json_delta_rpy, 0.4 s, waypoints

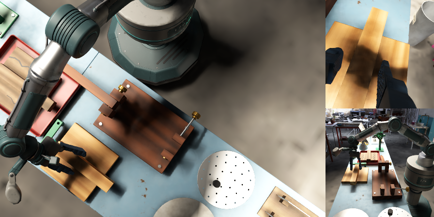R 286 -677 70, 64 8 -77, 13 -99 1, 60. Base. Camera 437 -390 1314, -6 6 -100, 71 71 0

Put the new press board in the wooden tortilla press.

{"arm": {"position": {"x": 6.6, "y": 11.8, "z": -23.0}, "rotation": {"roll": 0.1, "pitch": 0.1, "yaw": -0.5}, "grip": 0.58}, "base": {"forward": -0.1, "left": -0.1, "turn_left": 0.0}}
